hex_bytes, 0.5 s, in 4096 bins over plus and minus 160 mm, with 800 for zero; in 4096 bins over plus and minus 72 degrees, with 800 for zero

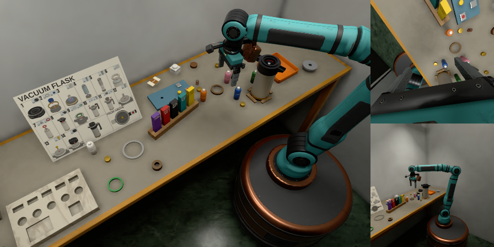R 176 774 827, 0 100 0, -35 0 94, 107. Camera 1017, 0 80 60, 100 -1 0

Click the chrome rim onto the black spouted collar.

DF87789307FD7EF5CF070
